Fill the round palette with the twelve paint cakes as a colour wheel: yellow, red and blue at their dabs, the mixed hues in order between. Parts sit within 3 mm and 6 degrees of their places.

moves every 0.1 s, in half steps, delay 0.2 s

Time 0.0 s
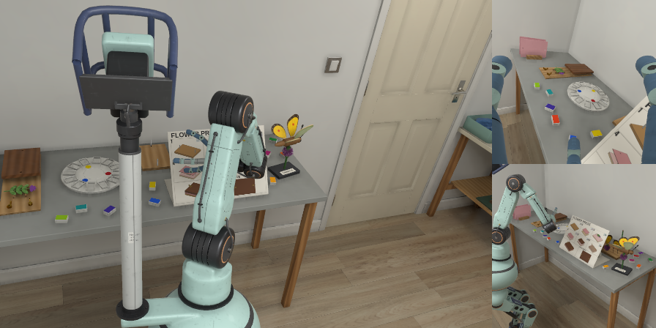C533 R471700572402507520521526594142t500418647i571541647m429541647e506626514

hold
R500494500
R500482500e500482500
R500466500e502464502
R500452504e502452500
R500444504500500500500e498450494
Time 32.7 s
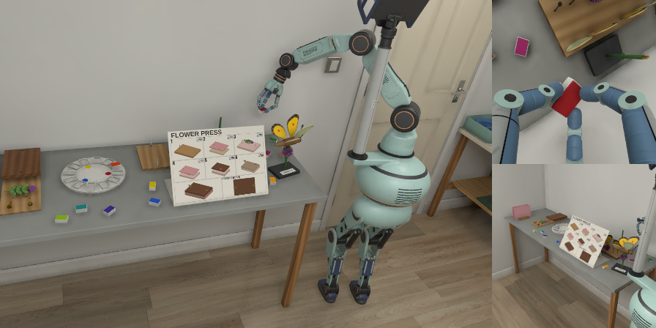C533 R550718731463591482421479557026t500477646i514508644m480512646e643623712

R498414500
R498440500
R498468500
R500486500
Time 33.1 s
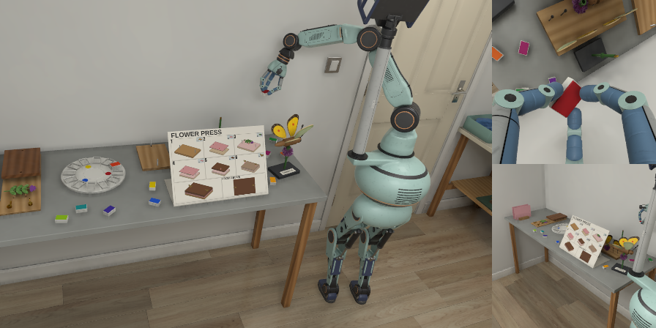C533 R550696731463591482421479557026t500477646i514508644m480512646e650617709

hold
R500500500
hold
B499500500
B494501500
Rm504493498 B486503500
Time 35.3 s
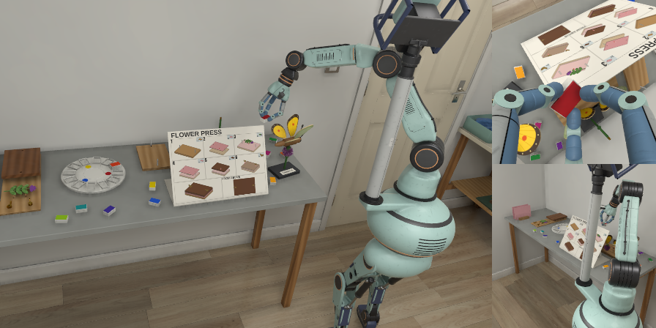C533 R545694649463591483421479558026t500477646i514508644m480512646e645616625

hold
B499501500
B500504499
B499507499
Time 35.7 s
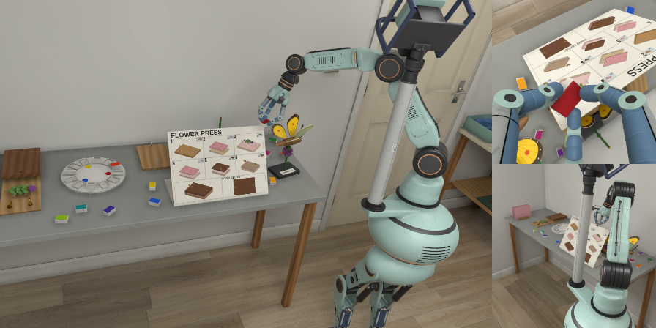C533 R545694644463591483421479558026t500477646i514508644m480512646e645616621

B498509500
B497512500
B496514500
B496516500
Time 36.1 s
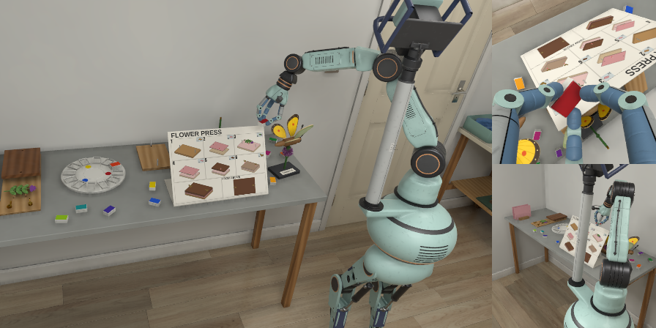C533 R543694643463591482421480558026t500477646i514508644m480512646e643616620

B496518500
B496521500
B496523500
B496525499
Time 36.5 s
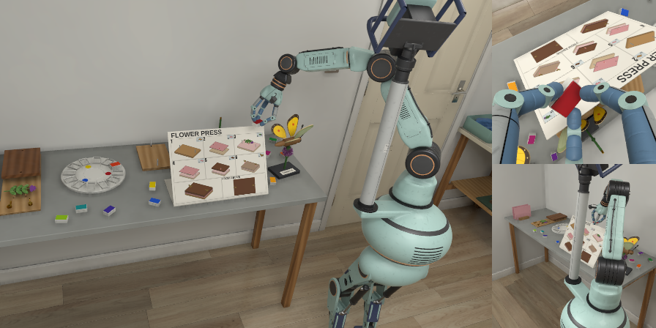C533 R535694640463591482421479558026t500477646i514508644m480512646e634616617

B495526499
B494528500
B494531500
B494532499
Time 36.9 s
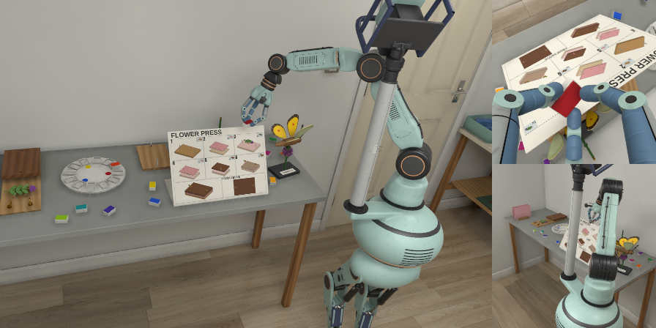C533 R526694638463591482421480558026t500477646i514508644m480512646e626616614

B493533499
B493534500
B493536500
B493538499
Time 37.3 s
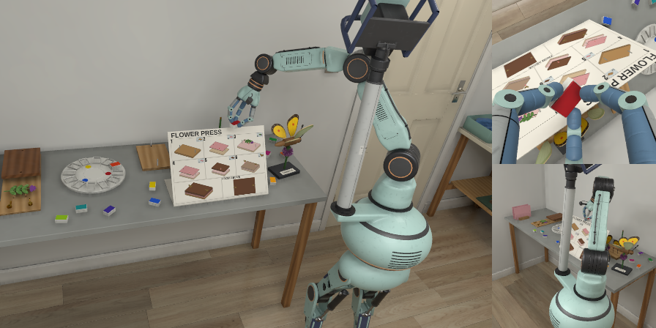C533 R513694633463591482421480558026t500477646i514508644m480512646e613616609

B493538499
B493539500
B492539500
B492539499
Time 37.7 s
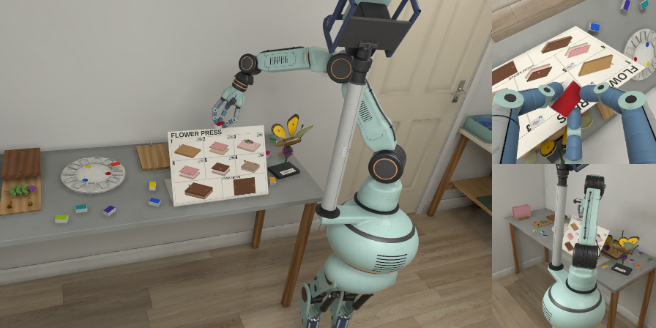C533 R497694628463591483421480558026t500477646i514508644m480512646e598616604

B492540499
B492540499
B492540500
B493540500
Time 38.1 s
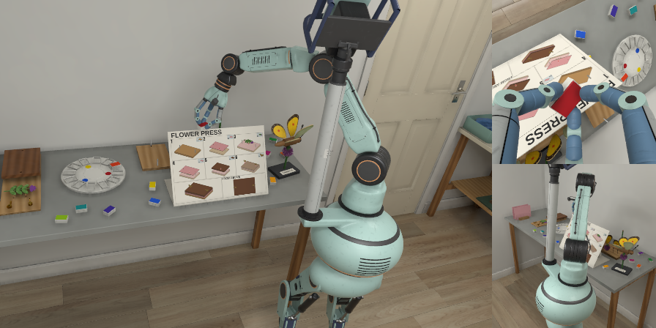C533 R481694622463591483422479559026t500477646i514508644m480512646e581616598

B493539499
B492539499
B492538500
B493537500
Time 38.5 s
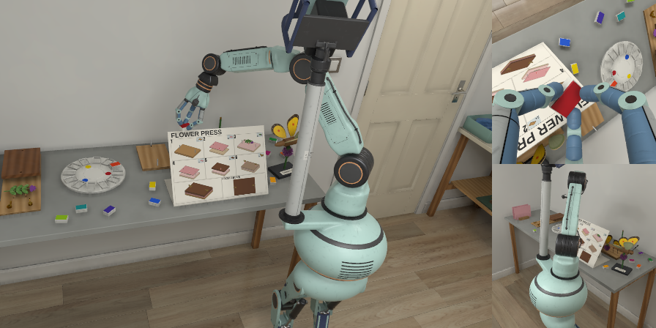C533 R464694616463591483422479559026t500477646i514508644m480512646e564616592

B493537499
B493536499
B494534499
B494533500
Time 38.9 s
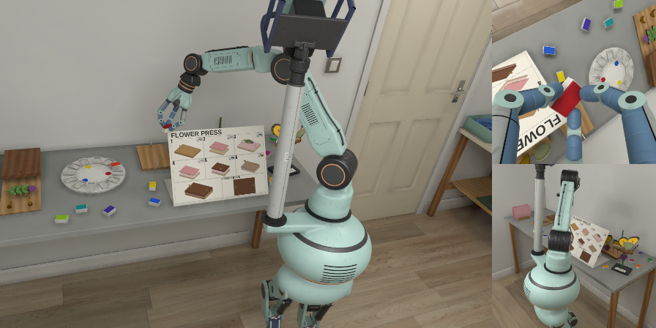C533 R448694611463591483422479559026t500477646i514508644m480512646e548616587

B494531500
B494530500
B494528499
B495526499
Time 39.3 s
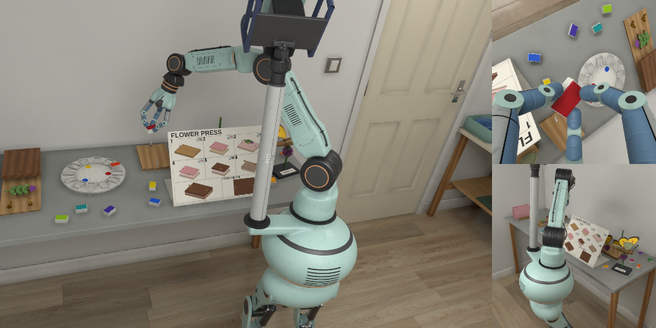C533 R435694606463591483422480559026t500477646i514508644m480512646e535616582

B495524500
B496523500
B496520500
B497517500
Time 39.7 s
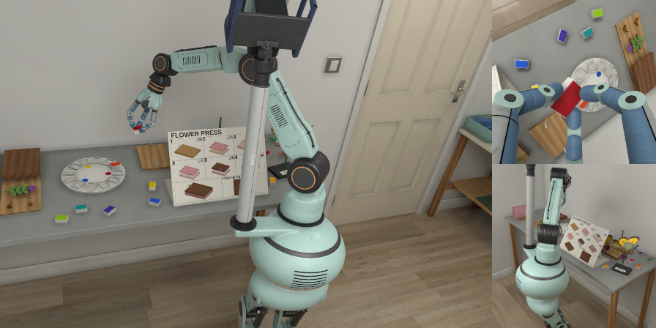C533 R424694603463591483422480559026t500477646i514508644m480512646e524616578

B497515500
B497513499
B498511499
B499508500
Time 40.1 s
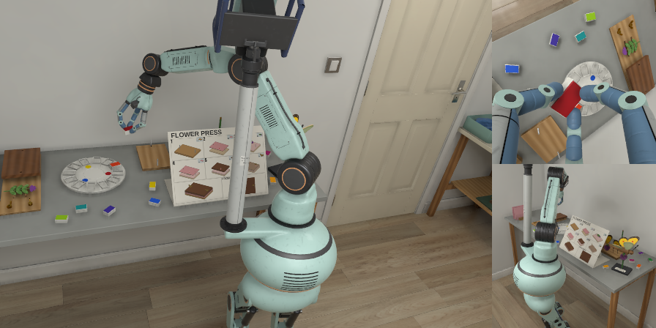C533 R416694600463591483422480559026t500477646i514508644m480512646e516616576

B499506500
hold
hold
hold
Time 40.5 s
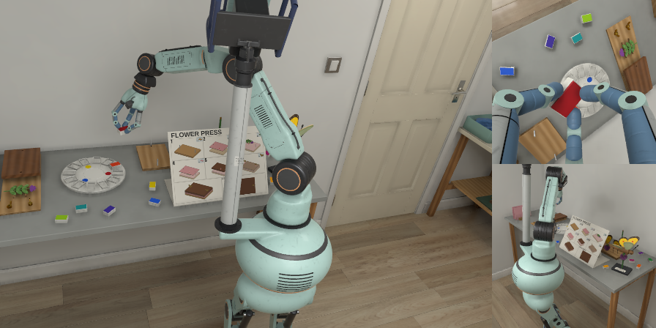C533 R412694599463591483422480559026t500477646i514508644m480512646e512616574

hold
hold
hold
R495504512500502500500
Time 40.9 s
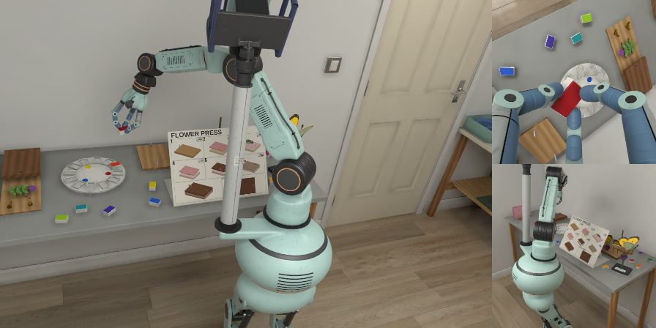C533 R412694599463591483422479559026t500477646i514508644m480512646e512616574

R488510527500506500500
R478526546500512500500
R471542564500518500500
R464562579500524500500
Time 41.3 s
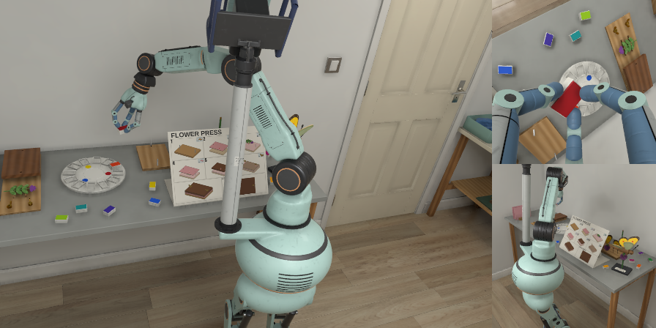C533 R411695602463591484423480561026t500477646i514508644m480512646e511617576

R461576585500528500500
R461590585502530500500
R464596577502530502500
R469606570502530502500
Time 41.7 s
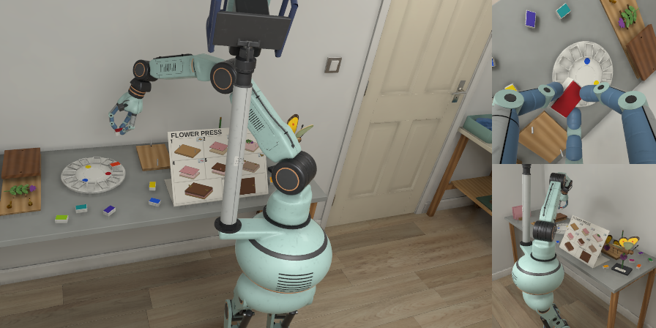C533 R404707618461592490434480573026t500477646i514508644m480512646e502630584

R473612560500528502500
R478620546500524500500
R483626537502520500500
R488618523502514502500
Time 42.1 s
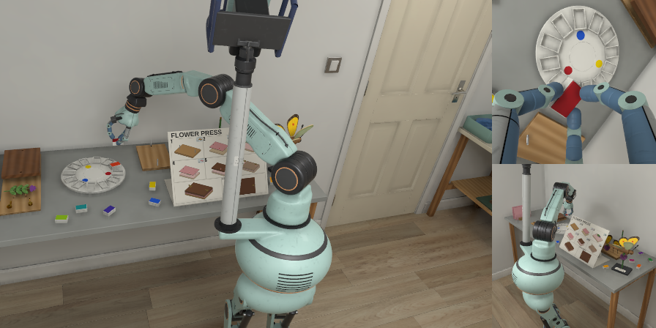C533 R396733635460591499453480586026t500477646i514508644m480512646e492653593

R493606513502508502500
R498582506
R498556502
R500530500
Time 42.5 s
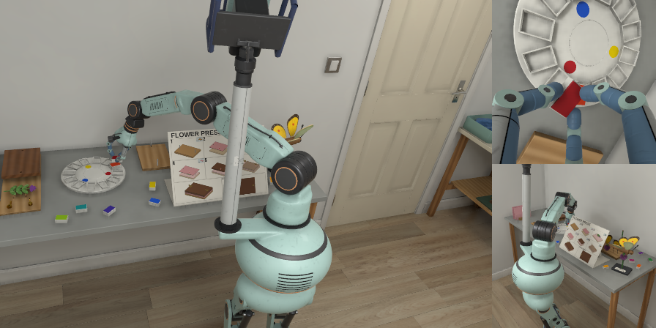C533 R394757640460591503461480590026t500477646i514508644m480512646e488668595

R500518500
R500508500
hold
hold
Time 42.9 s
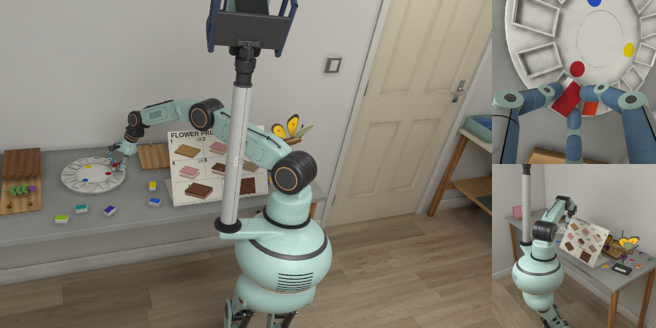C533 R394763640459591503461479590026t500477646i514508644m480512646e487671596

R500506498502498506500
R500514496501498510500
R502516498501498508500
R502516500
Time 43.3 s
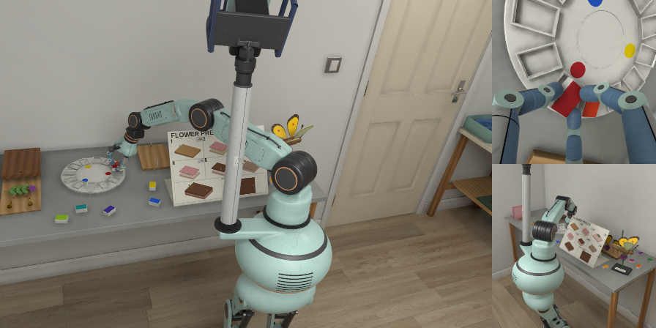C533 R394764640458590503461478589026t500477646i514508644m480512646e487670596

R500512500500500500500
R498508500
R500504500
R502502500
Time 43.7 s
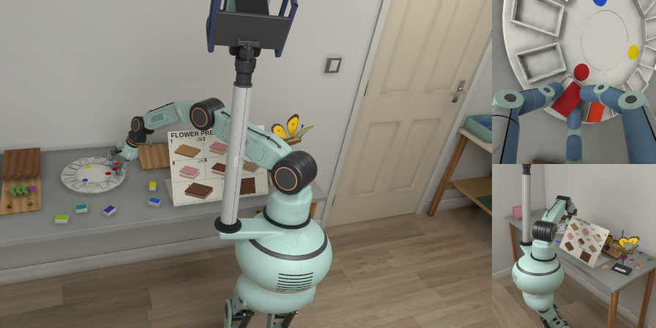C533 R394768639454589503461476589026t500477646i514508644m480512646e488671596

R502502500
R500502500
hold
hold
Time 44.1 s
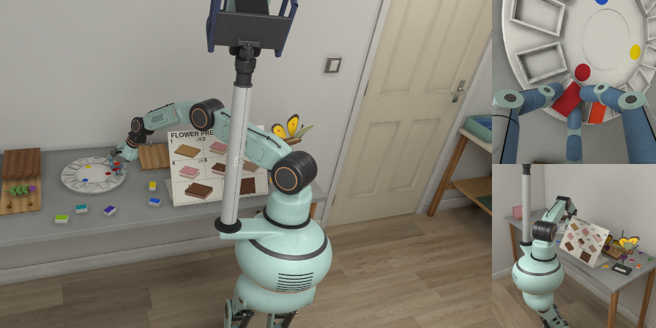C533 R394768639455589504461477589026t500477646i514508644m480512646e488671596

R500500500
hold
Rt500503499m504495498
Rt500501500m501498499
R500498500t500499500i501501500m499501500
R500496500t500497500i503502500m497502500
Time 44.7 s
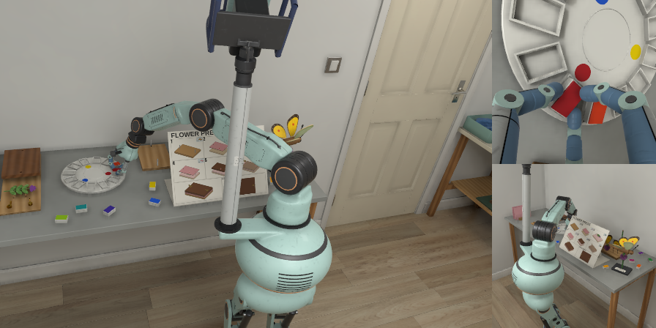C533 R394768639455589504461477589026t500477646i514508644m480512646e488671596

R500494500t500495500i505503501m496502500
R500488500t500495500i508504502m495502500
R500480500i508504502m497501500
R502456502
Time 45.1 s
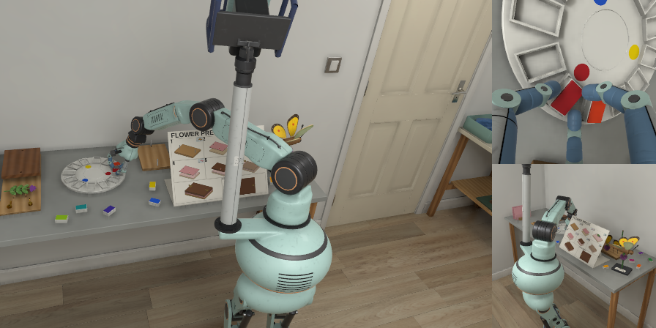C533 R394767639455589504461476589034t500473646i517510644m477514646e488671596

R508430507i504502501
R527408518500504500500
R548398534500510500500i502501501
R570408550500518500500
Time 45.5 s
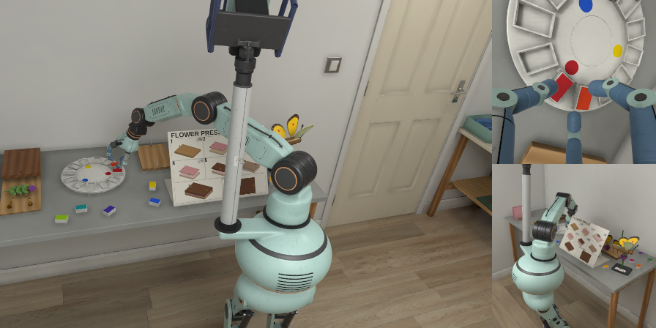C533 R396753641454589504462476589042t500471646i524514646m475515646e491659596

R586426559500524500500
R595444566500528502500
R599456570500530502500
R601464572500532500500
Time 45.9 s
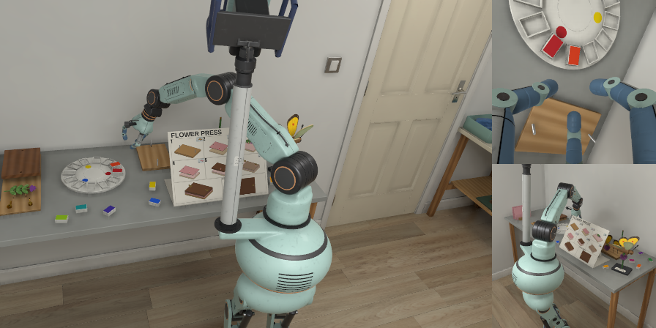C533 R414736654454588512478476594043t500471646i525514647m475515646e503641598

R605470574500532500500
R603478572500530500500
R603480574500530500500
R603484574502530502500
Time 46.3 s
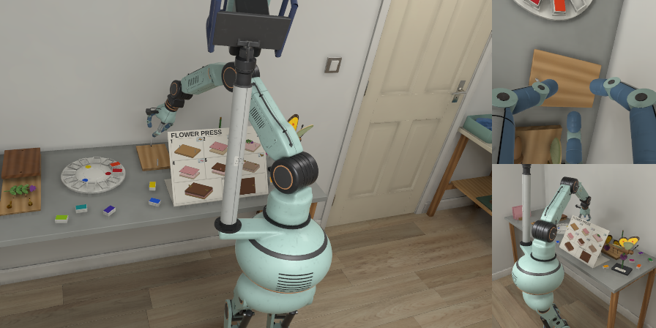C533 R434730668457588521498476597043t500471646i525514647m475515646e513633600

R603488572502530502500
R605490574502530500500
R604492576502530500500
R603496572502530500500
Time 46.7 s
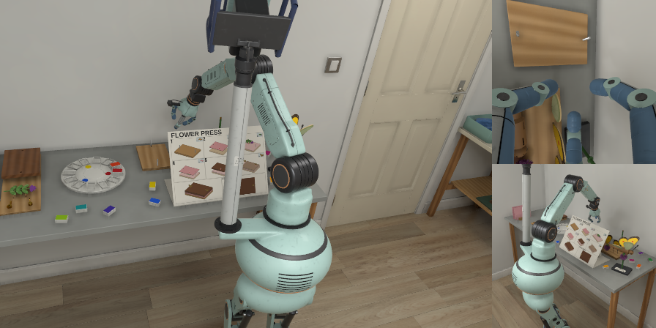C533 R456727684461587531520475595043t500471646i526514647m475515646e523628603

R607498574502530500500
R605500574502530500500
R605502574502530500500
R603504574502530500500
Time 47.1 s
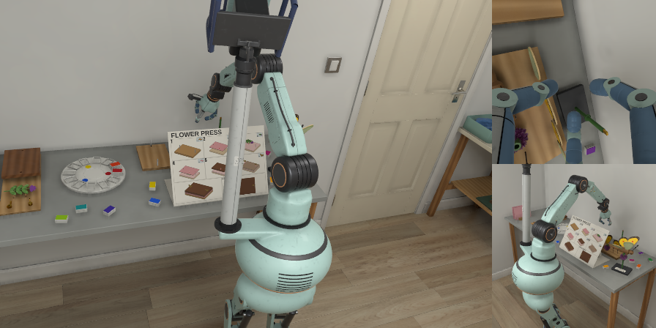C533 R480726700468586540541474588043t500471646i526514647m475515646e532627608

R603508574502532500500
R603512574502532500500
R604516576504532500500
R603522574504530500500
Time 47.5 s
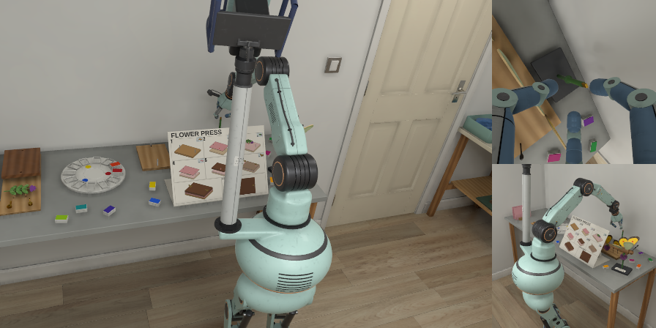C533 R503727717478586547560474576043t500471646i526514647m475515646e540631614

R603528572502530500500
R597536570502530500500
R593548567504530500500
R582572560504524500500
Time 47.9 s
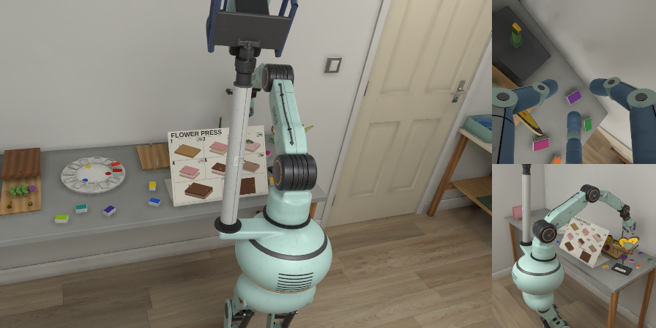C533 R525732733489585552576474560043t500471646i526514647m475515646e547640622

R564590549502518498500
R540600529502510498500
R519598514
R506576504
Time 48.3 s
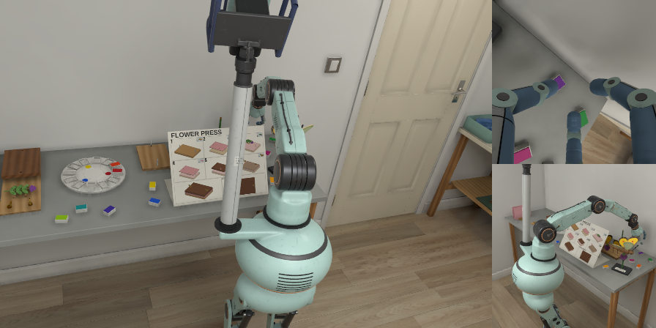C533 R542749745498584554585473546043t500471646i526514647m475515646e552658631

R500548500
R498524498
hold
R498502500
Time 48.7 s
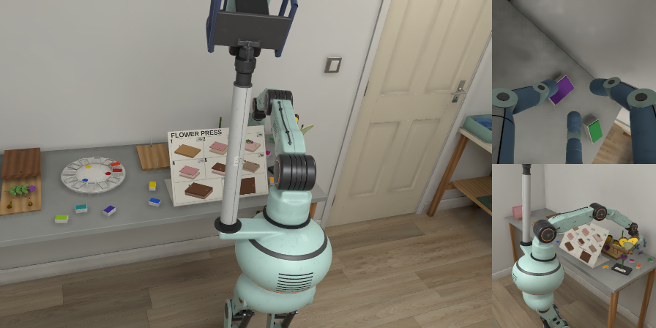C533 R544763746498584554585473545043t500471646i526514647m475515646e553670635

hold
R500502500t500499500i501501500m499500500
R500506504
R501514508
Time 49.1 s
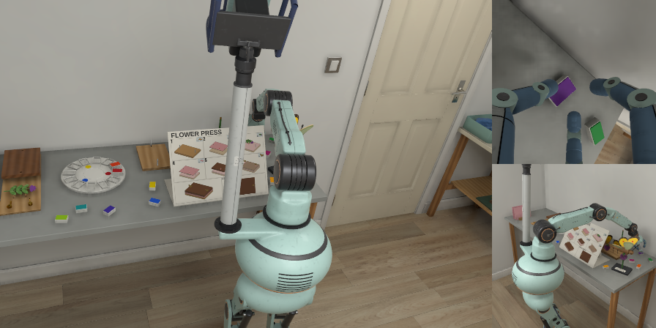C533 R543763746498584554585473546043t500471646i526514647m474515646e553670635

R501526514
R501536514500498500500
R499532510
R500522504
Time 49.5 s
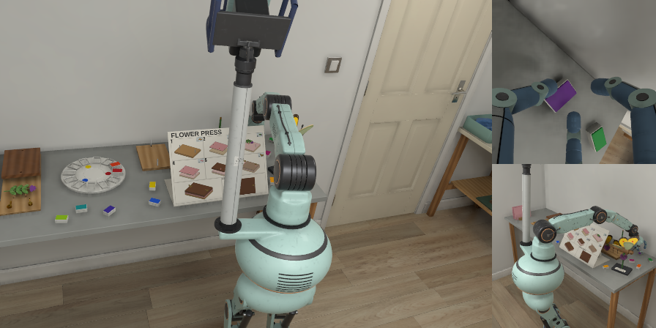C533 R543768748498584554585473546045t500470646i526515647m474515646e553675636

R500510502
R500504500
hold
hold
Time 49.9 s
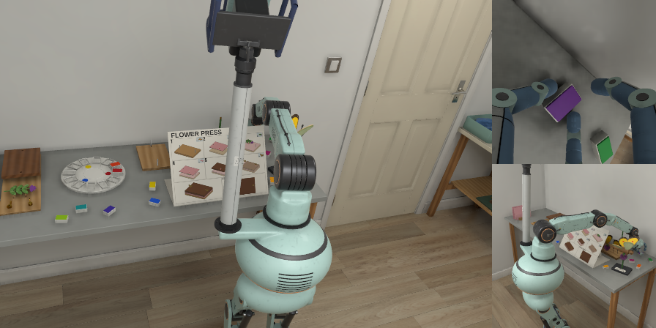C533 R543772749497584554584473546045t500470646i526515647m474515646e553682637

Rt500506500i495497500m505497500
Rt500510500m509495500
Rt500505500m504498500
Rt500505500i495497500m504498500
Rt500501500i499499500m501499500
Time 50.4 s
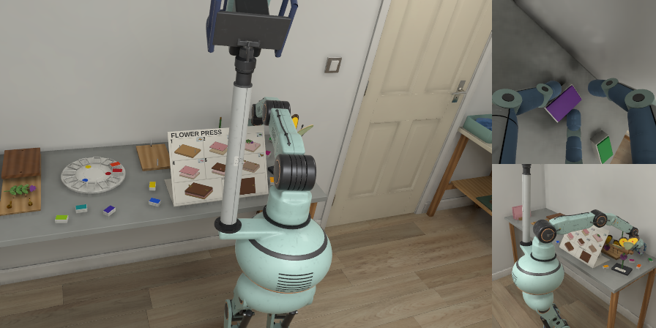C533 R543772749497584554584473546034t500476647i523513647m479512647e553682636

Rt500504499i495497498m506496498
R500498500t500505498i495497497m507495497
R500490500t500506498i494497498m508495497
R498476498t500506498
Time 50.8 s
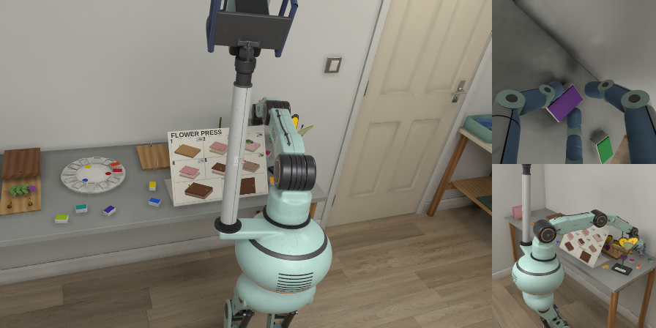C533 R543772749497584554584473546029t500477647i519511646m480512647e553682636

R494452496498496496500m505494498
R487428489499492490500
R472408472495486482500
R455396454492482473500
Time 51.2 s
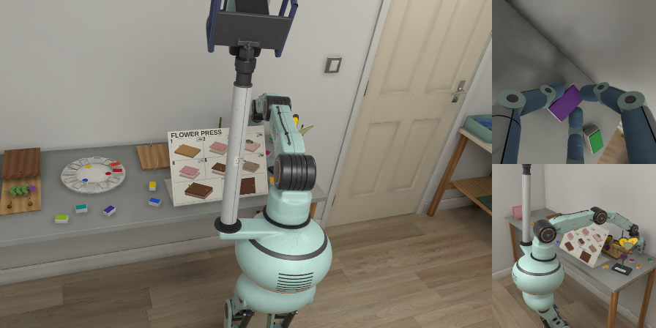C533 R542762748499584554582470549024t500479647i514508644m482513647e552672635

R441396439492482471500m504492497
R429410426492484473500
R420428420492486475500
R410442417494488479500
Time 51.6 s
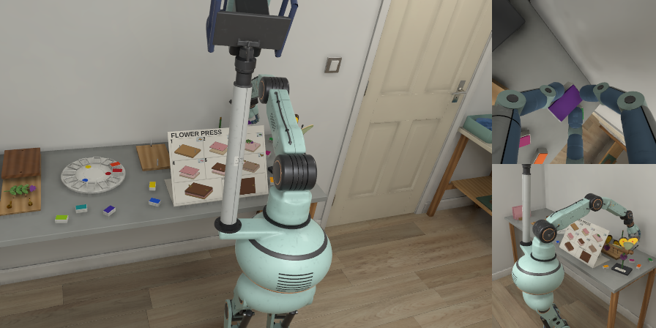C533 R532743737507586551570459559024t500478647i514508644m482512647e546655630

R400460416495490484500
R396474418495492488500
R390486419496494494500
R390494423498496498500
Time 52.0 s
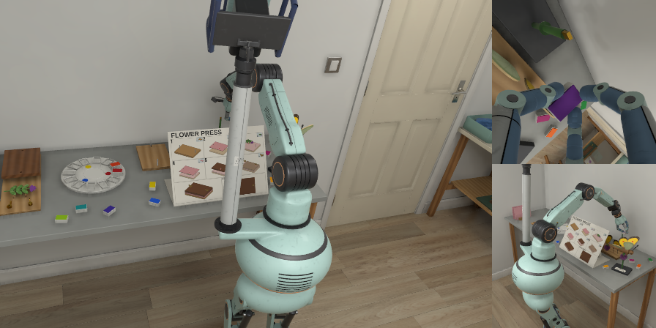C533 R513732720515586549558452566024t500478647i514508644m481512647e535640619

R389504425500496500500
R387508425500496502500
R385514427500494504500
R389516429500494506500
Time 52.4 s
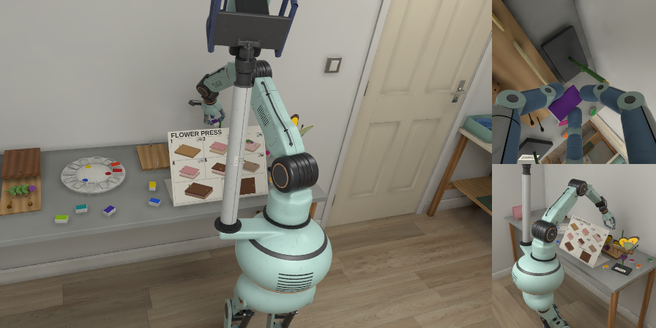C533 R488731703514586549554451568024t500478647i514508644m481512647e524635610

R389518427499494508500
R389520425499494508500
R391524425499494510500
R393522426501492510500
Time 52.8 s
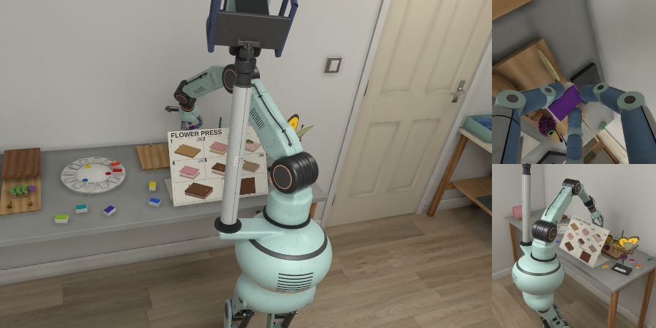C533 R464734687509586550553454571024t500478647i514508644m481512647e513636603

R392522421499490512500
R394524420499490512500
R398524418499492512500
R398526416499490512500
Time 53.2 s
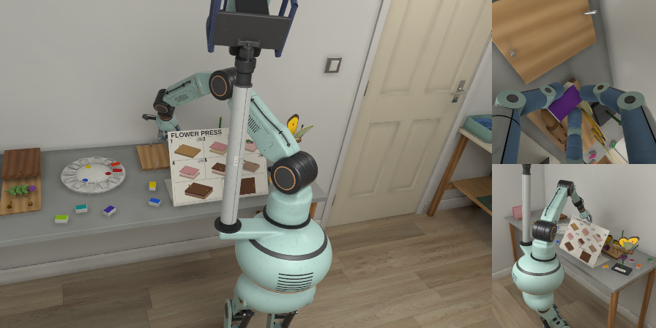C533 R440739671499586550553458574024t500478647i514508644m481512647e503640596

R400526412497490514500
R403524410497488514500
R405524408499488512500
R409526409499488514500
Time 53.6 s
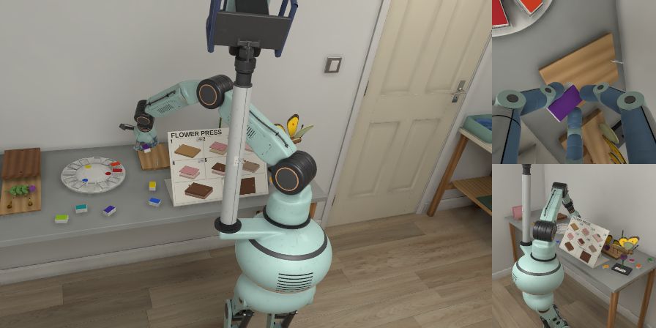C533 R418745652488586549551463578024t500478647i514508644m481512647e493645588

R413530409497486514500m504492498
R413532407497486514500
R424536414497486512500
R436540425499488510500
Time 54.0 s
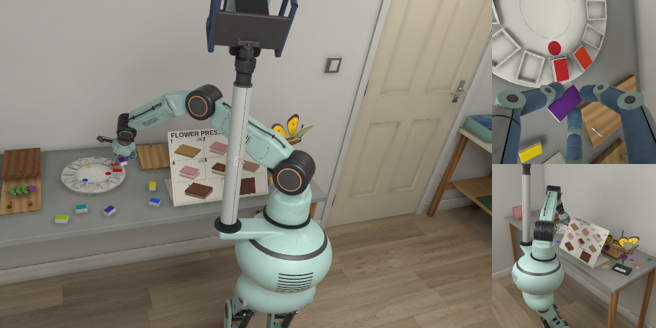C533 R398751632476585546546469583025t500478647i514508644m481512647e485652579

R460540453499492508500
R478540474500494506500
R493532491
R498522498
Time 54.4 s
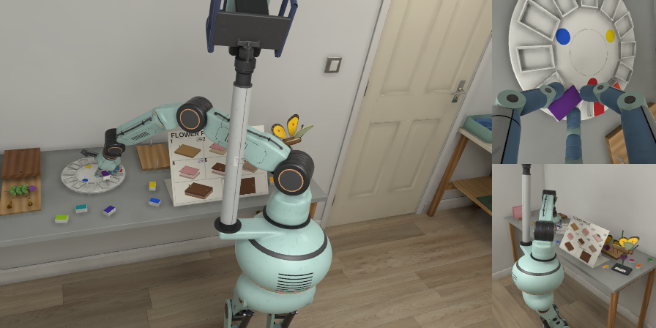C533 R386759618467584543542472586025t500478647i514508644m480511647e479660573

hold
hold
Rm506493496
hold
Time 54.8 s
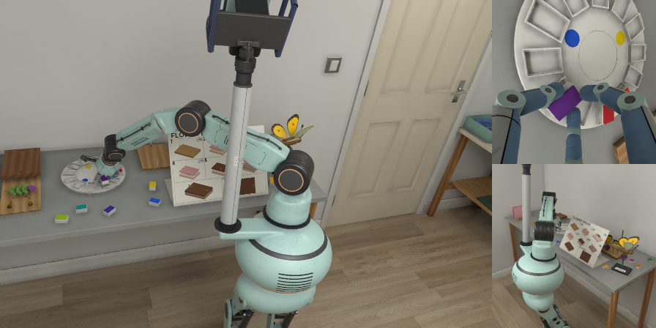C533 R385763617466584543542472587025t500478647i514508644m480511647e477664572

R500502502
R498508502502496496500
R498512502504494494500
R498514500
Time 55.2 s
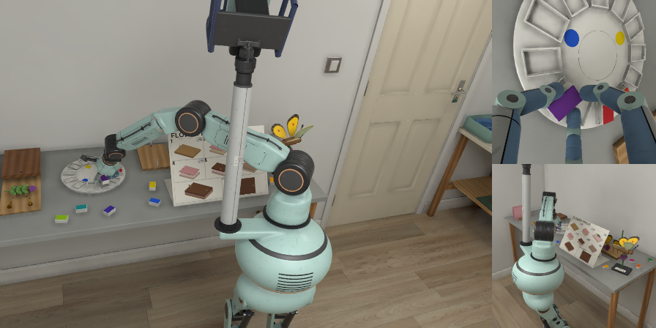C533 R385764618466584543541472587025t500478647i514508644m480511647e477664572

R498514500
R498510500
R500508502
R500506500
